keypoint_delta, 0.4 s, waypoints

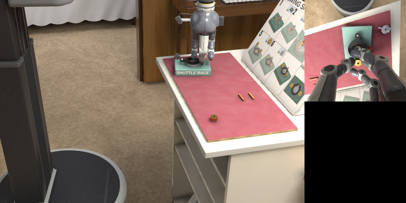R 180 645 1405, 0 100 1, 10 0 99, 15, tips 0 -11 175, 30 -4 167, 0 27 178, -30 -4 167. Base. Camera 717, 0 51 86, 100 1 0

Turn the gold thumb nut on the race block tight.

R501500502495500517505501483t500519491i500500500m500480493r500500500
